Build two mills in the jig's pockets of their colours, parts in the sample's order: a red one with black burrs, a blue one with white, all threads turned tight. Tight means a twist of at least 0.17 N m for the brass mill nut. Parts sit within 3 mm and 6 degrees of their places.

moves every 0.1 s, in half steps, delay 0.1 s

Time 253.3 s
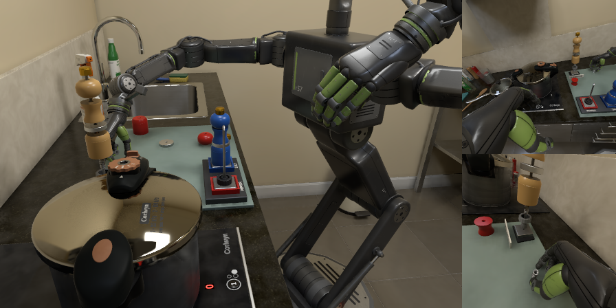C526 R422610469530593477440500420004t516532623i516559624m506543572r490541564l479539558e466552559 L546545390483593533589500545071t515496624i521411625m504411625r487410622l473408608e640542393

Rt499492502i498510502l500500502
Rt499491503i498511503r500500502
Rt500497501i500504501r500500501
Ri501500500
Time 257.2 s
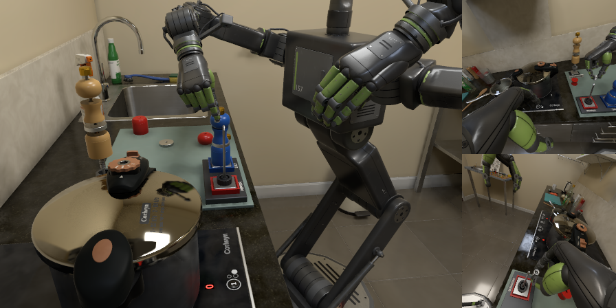C526 R491563438536593498496500400002t515534624i517556626m506545562r490543556l478542551e472524538 L546545390483593533589500545071t515496624i521411625m504411625r487410622l473408608e639542392

hold
hold
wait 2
R509500500
R517500498
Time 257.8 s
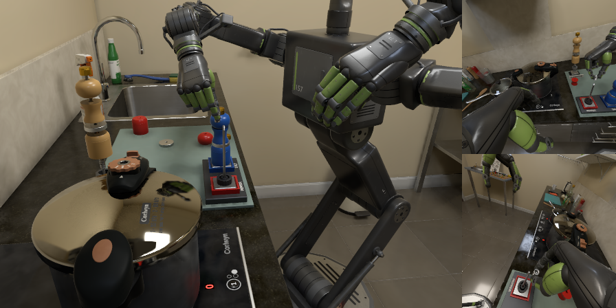C526 R491563438536593498496500400002t516534624i517556626m506545562r490543556l478542551e472524538 L546545390483593533589500545071t515496624i521411625m504411625r487410622l473408608e639542392

R519498499
R516498499
R509502500
R503504504
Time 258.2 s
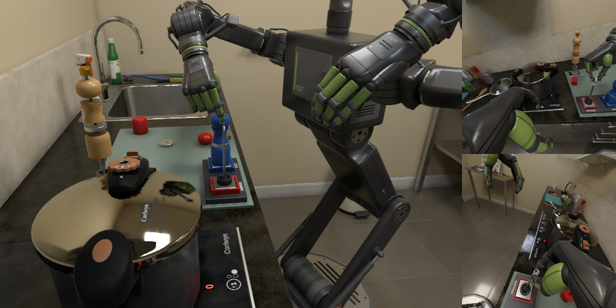C526 R495563437536593499496500400002t516534624i517556626m506545562r490543556l478542551e473523537 L546545390483593533589500545071t515496624i521411625m504411625r487410622l473408608e639542392

R500508504
R500510504
R501510503
R501514503
